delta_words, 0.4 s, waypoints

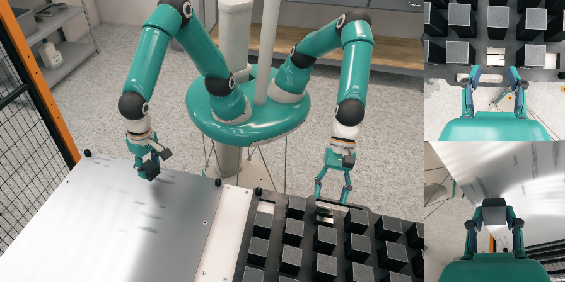R -196 672 578, 0 100 0, -59 0 -81, 45. L 318 685 482, -16 82 -55, -96 0 28, 57. Camera 747, -1 70 72, 100 1 0

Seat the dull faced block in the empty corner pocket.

R right 81 up 25 near 21 cw 16 close 10 L right 63 up 50 away 38 tipaway 0
